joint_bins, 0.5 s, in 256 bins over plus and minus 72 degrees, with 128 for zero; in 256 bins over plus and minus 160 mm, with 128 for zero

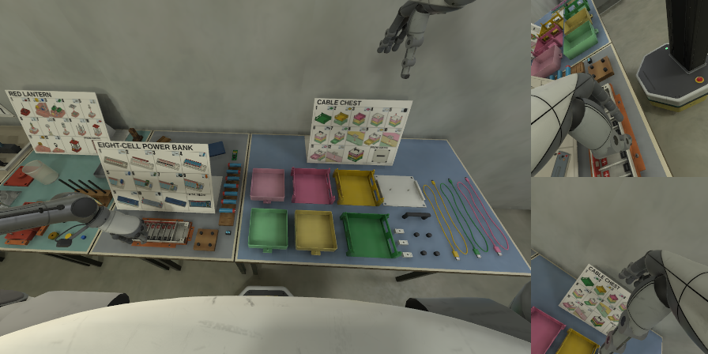R joints 69 72 -35 99 -107 88 -142, 629 -295 557, 0 0 -100, 100 0 0, 104, tips 9 -10 133, 25 112 135, 7 113 135, -11 113 131. L joints 16 86 -61 114 100 -39 -70, 333 459 79, -9 17 -98, -7 98 17, 12, tips 15 -30 134, 16 -71 135, 7 -47 80, -11 -44 71. Torso joints 881. Base. Camera 125 0 788, 57 1 -82, 1 -100 0

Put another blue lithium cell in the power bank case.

129 128 128 129 128 129 129 255 128 128 128 128 128 128 128 128 128 128 128 128 128 128 128 128 129 128 127 31 128 128 128 128 128 128 128 128 128 128 128 128 128 142 45 142
